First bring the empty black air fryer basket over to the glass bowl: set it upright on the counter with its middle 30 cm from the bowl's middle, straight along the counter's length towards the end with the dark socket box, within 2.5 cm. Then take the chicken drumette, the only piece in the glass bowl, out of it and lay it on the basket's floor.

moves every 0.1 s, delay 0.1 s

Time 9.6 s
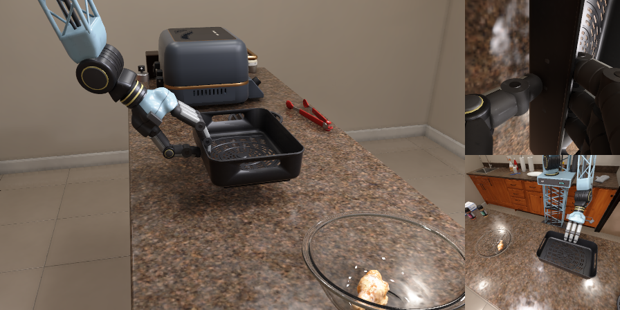C524 R476603488568571517569430517000t500488674i530510678m500511678r470511678e394449439

R538497460e528499474
R538498459e529500472
R538498459e529501471
R537499459e529502470
R536501461500499498500e530504468
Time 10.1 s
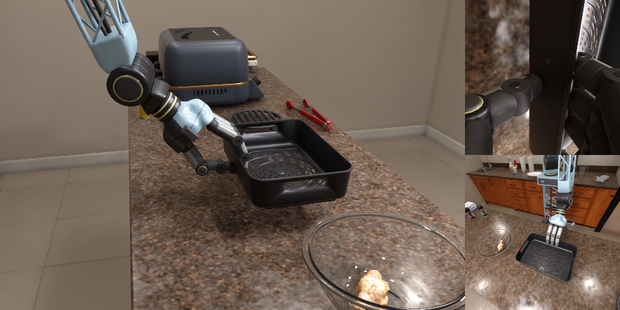C524 R499603465568571517569430517000t500488674i530510678m500511678r470511678e413449422

R529511468t500520491i500485493m500484493r500484493e535511467
R521521477e539519468
R511524488e535521474
R504519496e526518481
R499512499e518513487
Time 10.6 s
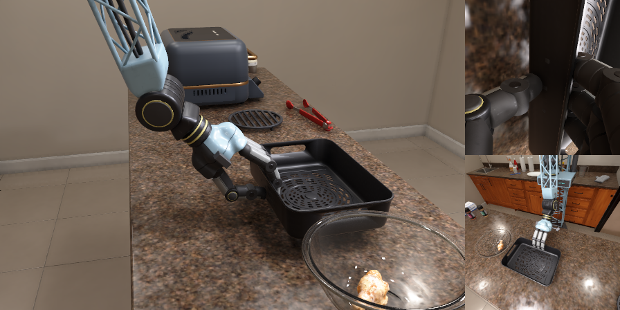C524 R512611453568571517569430518000t500487674i530510678m500510678r470510678e427455410

R498508500e512509490
R499503500e507505494
R499501500501500498500e503502498
hold
hold
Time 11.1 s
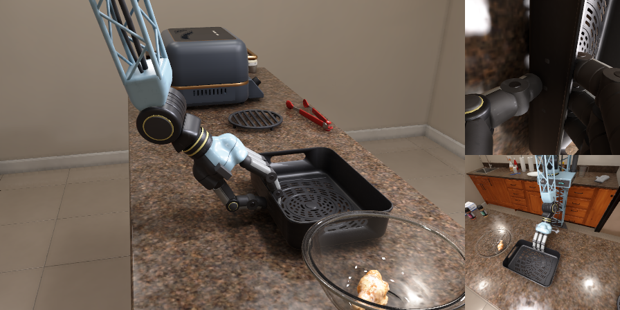C524 R511615453568571517569430517000t500487674i530510678m500510678r470510678e433459407

R500498499
hold
R500499500500500500500t500510496i500492496m500492496r500492496
Rt500501500i500499500m500499500r500499500
Rt500499500i500501500m500501500r500501500
Rt500499500
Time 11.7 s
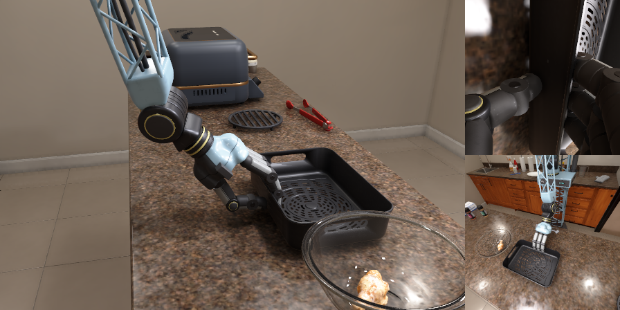C524 R512615453567572517570430518001t500487674i530511678m500511679r470511679e433459407

Ri500500499m500500499r500501499
Rt500499499i500501499m500501499
Rt500495500i500505499m500505499r500505499
Rt500490500i500510499m500510499r500510499
Rt500488502m500510500r500510500
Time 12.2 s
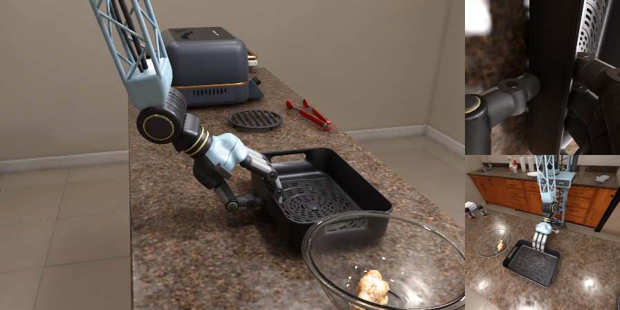C524 R511615453568571517569430517008t500483674i530515678m500515678r470515678e433459407

Rt500493501i500505500m500505500r500505500
Rt500498501i500501501
Rt500501500m500499500
hold
Rt500501500
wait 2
R499495499t500496501i500505500m500505501r500504501
